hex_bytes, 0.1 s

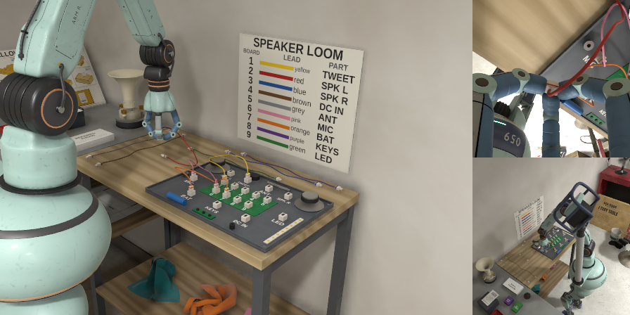R -209 476 1241, 1 100 -3, 88 -2 -48, 3, tips 0 -13 133, 6 9 132, -5 2 130. Base. Camera 603, 1 39 92, 100 -2 0

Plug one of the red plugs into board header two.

7587878BA7F279198DFFF800800800800800800800800800800800800
